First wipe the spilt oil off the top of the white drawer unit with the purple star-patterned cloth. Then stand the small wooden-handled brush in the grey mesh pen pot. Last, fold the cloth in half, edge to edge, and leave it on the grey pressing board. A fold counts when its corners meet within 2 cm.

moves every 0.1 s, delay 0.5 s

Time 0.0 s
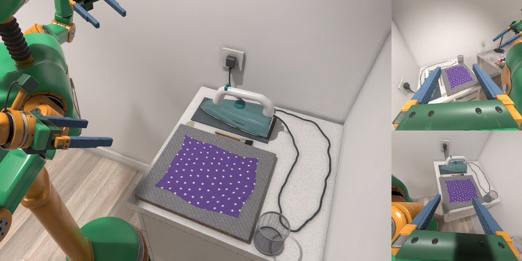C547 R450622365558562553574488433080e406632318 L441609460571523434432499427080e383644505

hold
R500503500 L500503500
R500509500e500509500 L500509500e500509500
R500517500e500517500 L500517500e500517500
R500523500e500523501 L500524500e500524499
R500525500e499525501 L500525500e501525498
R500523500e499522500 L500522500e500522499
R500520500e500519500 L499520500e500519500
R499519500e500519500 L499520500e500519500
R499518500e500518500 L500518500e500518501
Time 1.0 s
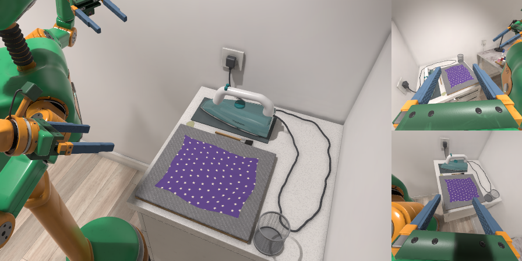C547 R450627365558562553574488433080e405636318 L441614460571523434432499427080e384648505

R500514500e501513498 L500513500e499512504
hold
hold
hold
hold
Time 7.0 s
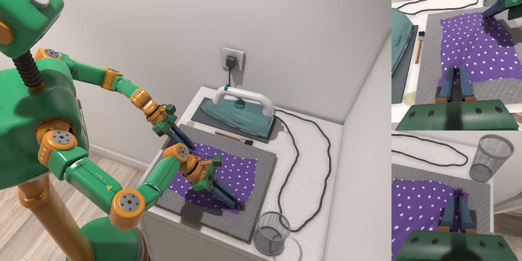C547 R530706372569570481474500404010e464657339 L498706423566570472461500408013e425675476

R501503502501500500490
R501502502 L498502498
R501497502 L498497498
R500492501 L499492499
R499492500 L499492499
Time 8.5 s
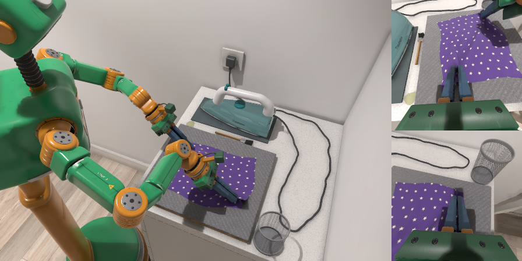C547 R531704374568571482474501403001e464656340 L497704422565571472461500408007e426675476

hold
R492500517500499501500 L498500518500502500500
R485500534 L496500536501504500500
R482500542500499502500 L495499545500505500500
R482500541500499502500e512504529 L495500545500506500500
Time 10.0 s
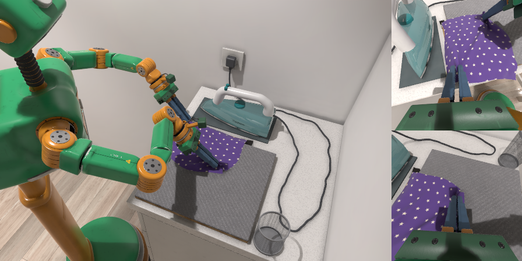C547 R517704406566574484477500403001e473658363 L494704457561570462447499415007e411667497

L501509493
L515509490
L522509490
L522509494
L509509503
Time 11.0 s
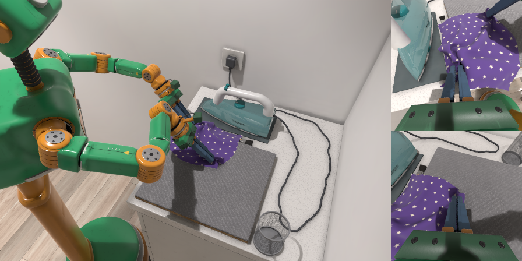C547 R515704410566574485477500403001e474655368 L499710456561569461447500416007e414670493

L505509487
L517509484
L523509489
L521509496
L507509505
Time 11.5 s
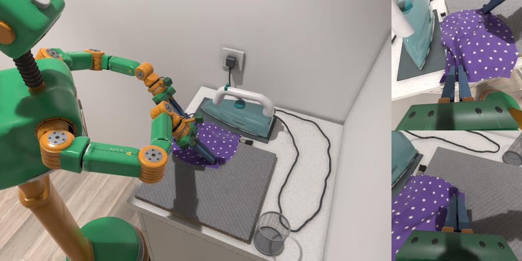C547 R515704410566574485478500403001e474655368 L492711460563568462447501415007e406670498

R502502502 L490509512
L478509515
R499499503 L473509513
R498498503 L482509503
R498499502 L495509492
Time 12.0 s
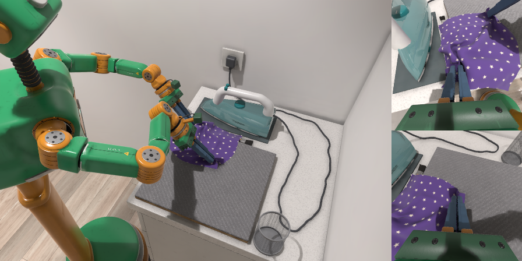C547 R515704409566574485477500403001e474655368 L499710457561569461446500416007e414670493

L509509485
R501501498 L519509483
L523509490
L519509500
L503509507
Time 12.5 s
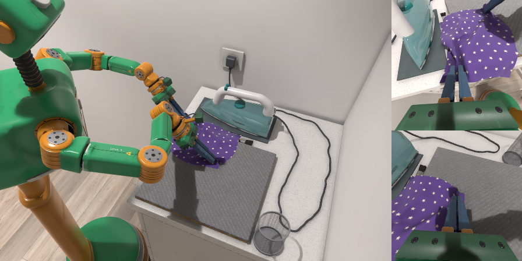C547 R515704410566574485478500403001e474655368 L492711460563568462448501415007e406670498

L486509513
L476508515501498502500
R498499502 L474504515501497503500
R497499502 L485494513501492503500
L498485509500487502500
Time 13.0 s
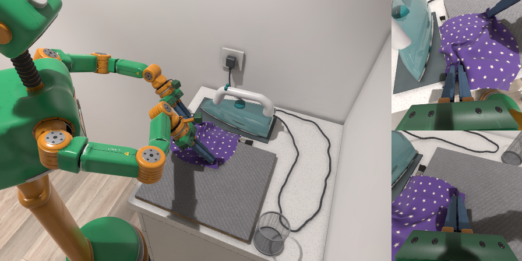C547 R515704409566574485477500403001e474655368 L499710457561569461446500416007e414670493

L505491503500490501500
L504506500501495501500
R499500498 L499512495
L494510490500500500500
L498507489
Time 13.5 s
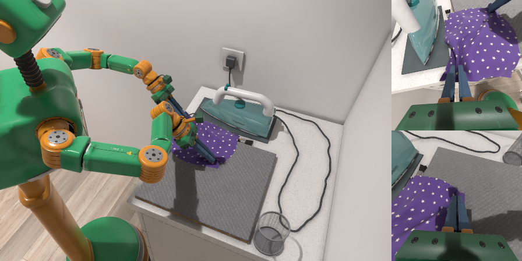C547 R516704411566574485478500403001e474655368 L491709464564570467455500411007e405669499

L506508490
L514508491
L518508494
L507508502
R503502500 L491508509
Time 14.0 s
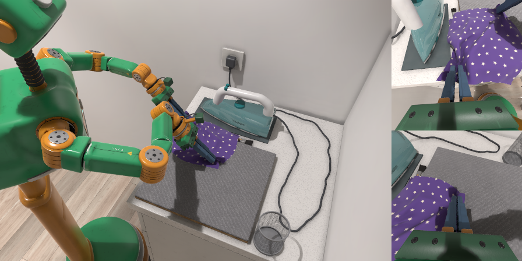C547 R516704410565574485477500403001e474655368 L492711462566570472461500408007e406671498

L483508507
L481508502
R497498502 L494508496
R498499501 L510508493
R500501499 L516508495
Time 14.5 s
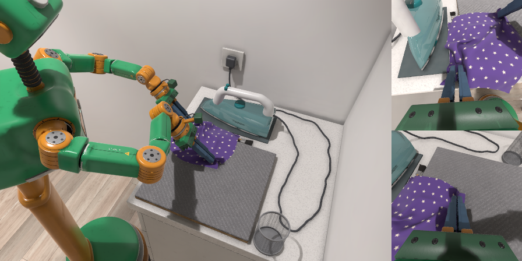C547 R516704410566574485477500403001e474655368 L496711460566570471460500408007e410671495

L513508502
L498508508
L485507512
R500500501 L482504506
R498499500e501495497 L486498498
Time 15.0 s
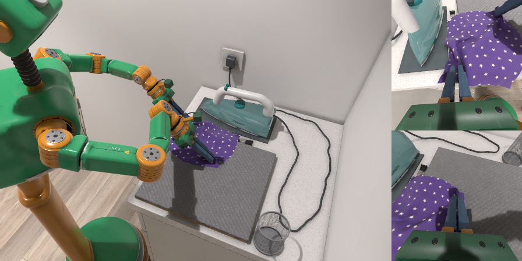C547 R515703411566574485478500403001e474655368 L494711460566570472461500408007e408672496

R498498495500500500500 L493488493
R500499488 L500477490
R500500480 L500478482
R500500474 L497485472
R500500470 L494490466500500499500e513502491
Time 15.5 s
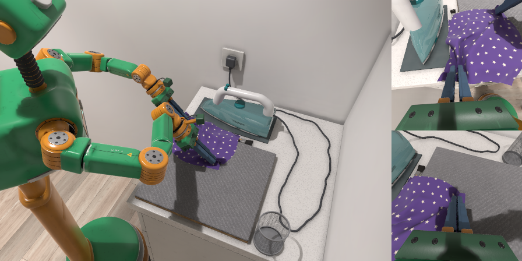C547 R516704409565574485477500403001e474655368 L492711461566570472461500408007e405671497

R499500470 L492493466
R499500480 L494496478
hold
L499500500
R499500502
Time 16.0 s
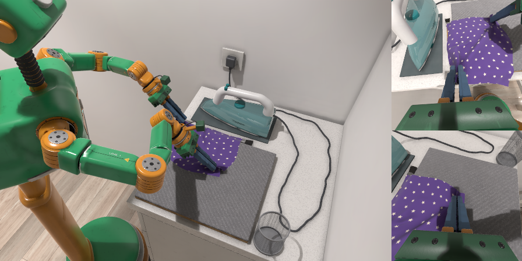C547 R517704401565574486478501402001e473653360 L491702452565571473461500408007e409670496

hold
hold
R498500499 L498500499
R498500498 L498500499
L498500500
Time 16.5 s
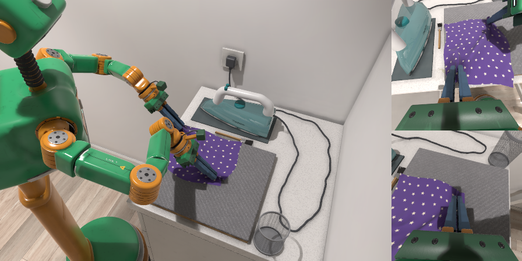C547 R517704394565574485477500403001e472652352 L489701445565571473461500408007e413671493

hold
hold
hold
hold
hold
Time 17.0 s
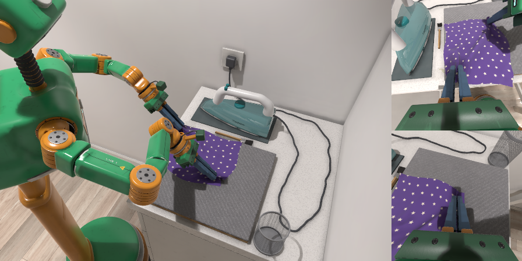C547 R516704393565574485477500403001e471652352 L489701444565571473461500408007e413671493

hold
hold
R499499517 L505504516500506501500
R500499532 L510508531500511501500
R501500534 L511510535500510500495
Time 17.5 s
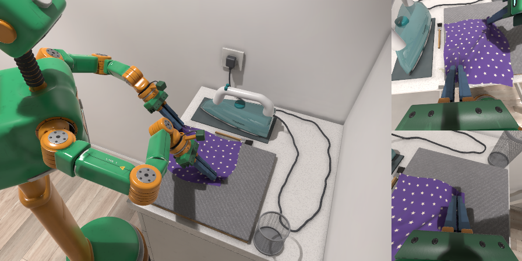C547 R516704393565574485477500403001e471652352 L489701444565571473461500408007e412671493

R503499527 L509511529500508499500
R505499515 L503514516
R507499504 L498517506
R508499499 L497518499
R507500498 L500516497
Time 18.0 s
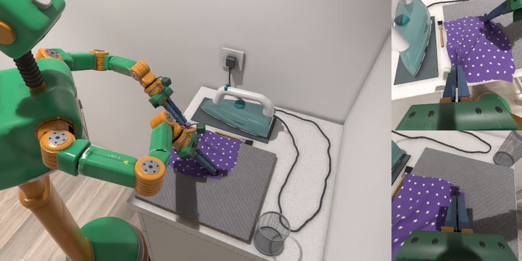C547 R517704402565574484477500403001e473653359 L492703452561571466452499412004e411668496

R504500500 L508512492
L517509487
L526509484
L527509486
L519509496
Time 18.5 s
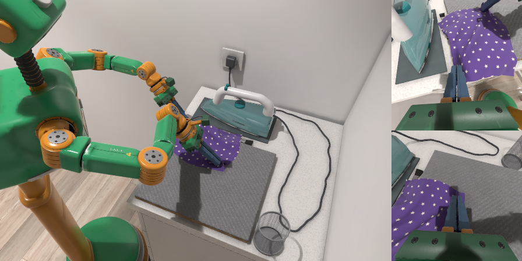C547 R520704407565574485477500403001e474653366 L493710459561570462447500415002e409669497

L506509508
L492509514
R501501502 L481509514
L477509507
L480509499
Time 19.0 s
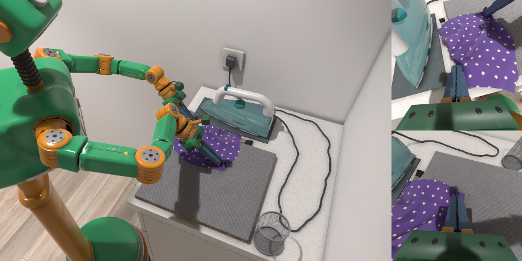C547 R520704408565574485477500403001e474653366 L502710454561570462447499415002e417670491

L496509491
L512509487
L521509489
R504502498 L522509494
R504502498 L509509503502500501500
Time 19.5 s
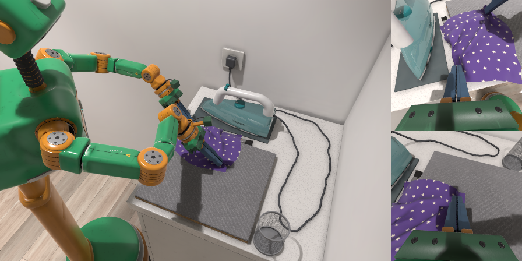C547 R521704407565574485477500403001e474653366 L498710457563568462448501415002e412670494

R503502500 L494509511
R501501502 L481509515
L475509513
R498499503 L483509502
R498499502 L496509491
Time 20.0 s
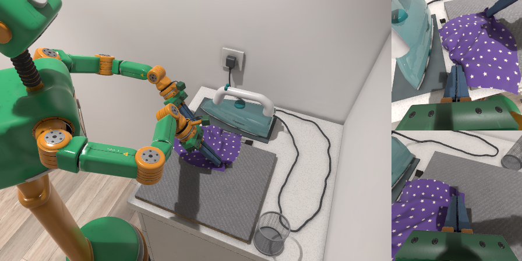C547 R520704407565574485477500403001e474653366 L503710454561570461447499415002e418670490

R500500499 L510509484
R501501498 L519509484
L520509493
L513509504
L498509511
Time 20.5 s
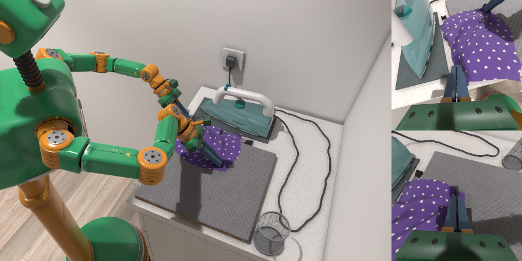C547 R521704408565574485478500403001e474653366 L497710458562569463448501415002e411670495

R501501502 L484508514501499501500
R497500502 L478504512501498502500
R492499502 L480499508501496503500
R488499499 L488488501500492502500
R488500493 L496478492500489501500
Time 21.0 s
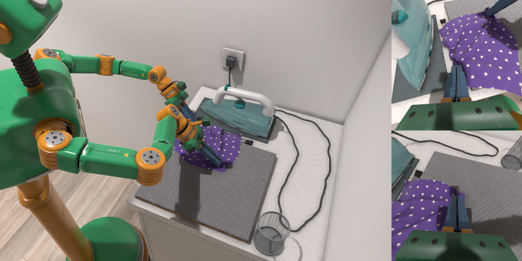C547 R521704407565574485477500403001e474653366 L503710455561569461446500416002e418669490

R490500485 L494478482500492500500
R494500477 L487484474500496500500
R497500471 L481490470499498500500
R498500470 L479493470
R499501481 L486496481
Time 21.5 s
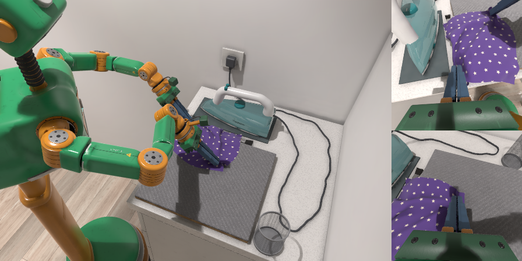C547 R518704407566574485478500402001e474654365 L496707459564570468455500411002e411669496

R499501493
hold
L499501501
hold
L498500499
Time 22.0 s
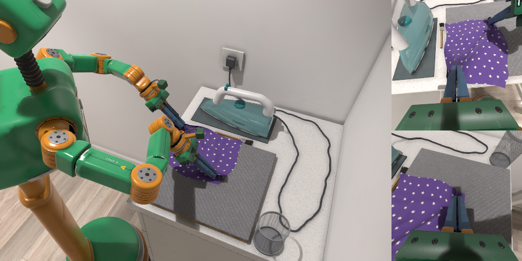C547 R516704394566574486478501402001e472653353 L489700445566570473462500408002e412671494

hold
L498500499
hold
hold
L499500500
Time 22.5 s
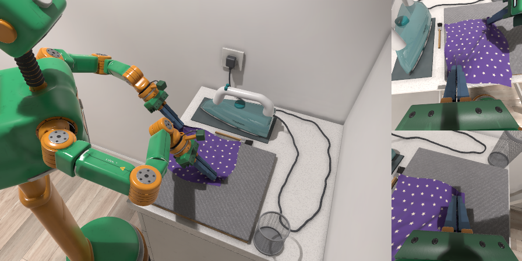C547 R516704394565574485477500403001e471653352 L489701445565571472461500408002e412671493

hold
hold
hold
hold
hold
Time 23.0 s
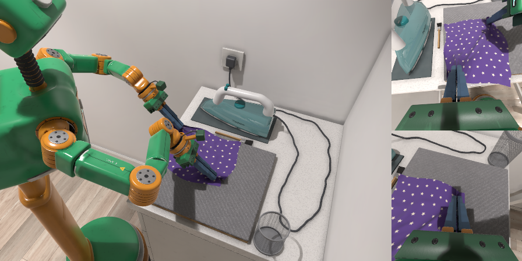C547 R516704393565574485477500403001e471653352 L489701444565571472461500408002e412671493

hold
hold
hold
hold
hold
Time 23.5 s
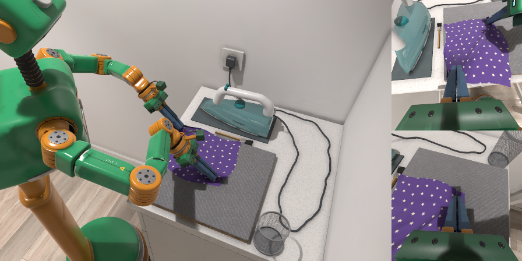C547 R516704393565574485477500403001e471653352 L489701444565571472461500408002e412671493

hold
hold
hold
hold
hold
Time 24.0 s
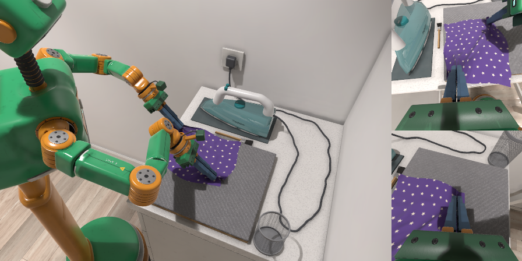C547 R516704393565574485477500403001e471653352 L489701444565571472461500408002e412671493

hold
hold
hold
hold
hold
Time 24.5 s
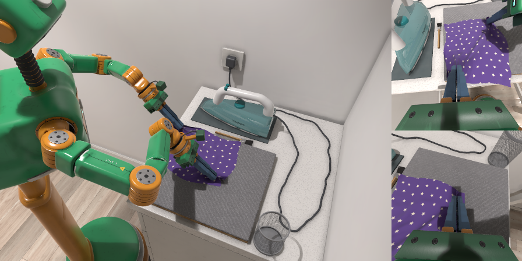C547 R516704393565574485477500403001e471653352 L489701444565571472461500408002e412671493

hold
hold
hold
hold
hold
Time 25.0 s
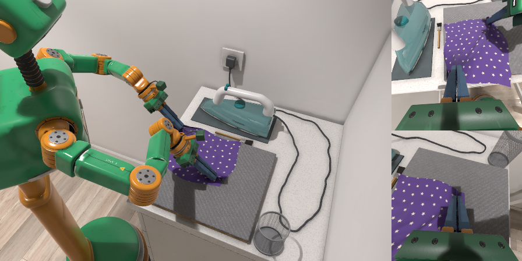C547 R516704393565574485477500403001e471653352 L489701444565571472461500408002e412671493

hold
hold
hold
hold
hold
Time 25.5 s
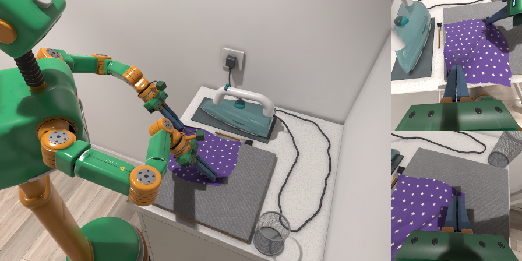C547 R516704393565574485477500403001e471653352 L489701444565571472461500408002e412671493

hold
hold
hold
hold
hold
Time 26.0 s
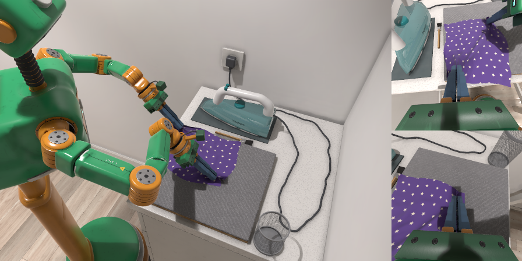C547 R516704393565574485477500403001e471653352 L489701444565571472461500408002e412671493

hold
hold
hold
hold
hold
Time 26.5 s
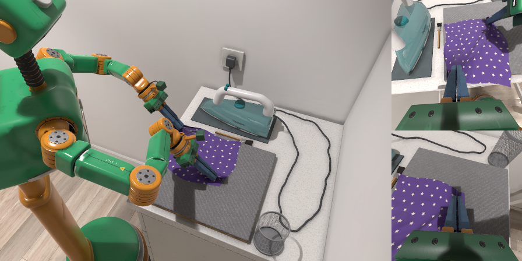C547 R516704393565574485477500403001e471653352 L489701444565571472461500408002e412671493

hold
hold
hold
hold
hold
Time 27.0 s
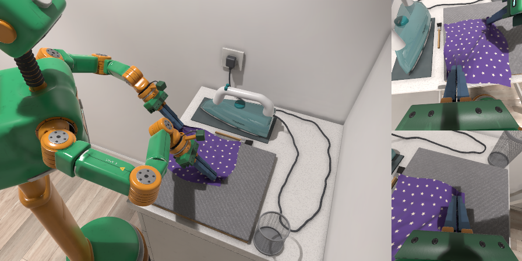C547 R516704393565574485477500403001e471653352 L489701444565571472461500408002e412671493

hold
hold
hold
hold
hold
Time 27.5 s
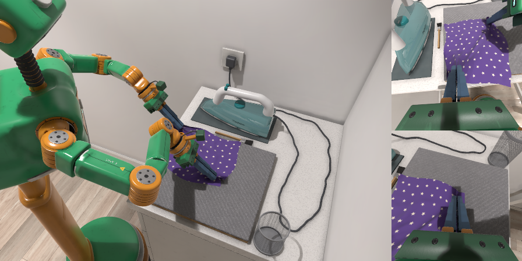C547 R516704393565574485477500403001e471653352 L489701444565571472461500408002e412671493

hold
R511500493500501499500 L507503491
R524500486500501498500 L515507482
R529500483499501497500e499495495 L518508478
R528500482499501497500 L517508478
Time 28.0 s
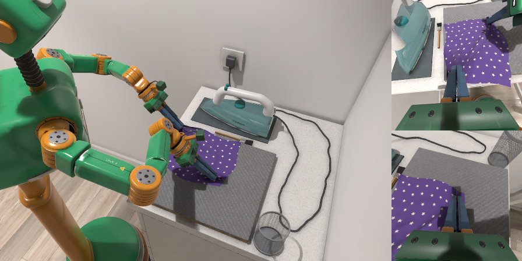C547 R516704393565574485477500403001e471653352 L489701444565571472461500408002e412671493

R522500482500501497500 L512507479500500499500
R514500481500501497500 L507505479
R503501480 L499503478
R494502479 L492502479
R491503481 L490502482
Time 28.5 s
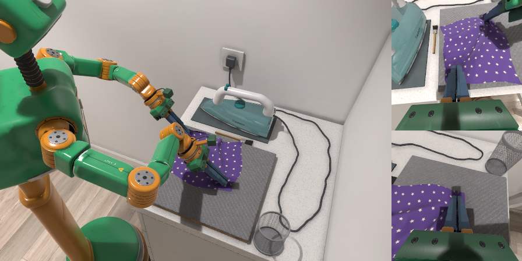C547 R526705388567573483476500403001e471652350 L495704437565571472461500408002e418673487

R492503486499501500510 L492503486499500500510
R494503491499501501506 L495503492499500500507
R497503494500501501512 L498503497500500501505
R498503495 L500504501
R498503495500500501509 L501504502500501501517
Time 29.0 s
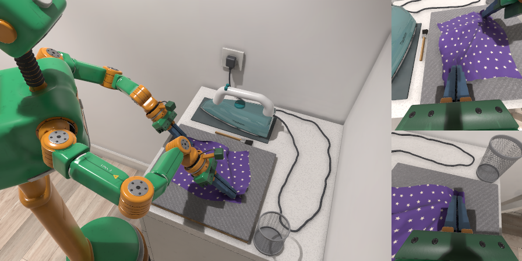C547 R530706377569571483475501403001e468651343 L497706426565570473461500408002e423675479

R498503496 L502504504
R499503496499500501508 L502504504500500501511
R499503496 L502504506
R499502496500501501504 L502503505501500501505
R499496497 L501497507
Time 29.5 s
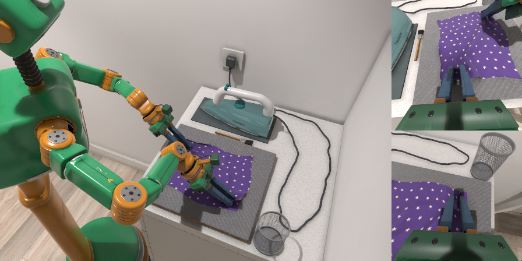C547 R528706373569570482474501403022e465651339 L495706423566570472461500408024e423676476

R500488499 L499490508
R500477501 L496481507
R497472502 L492476505
R497480501 L493483503
hold
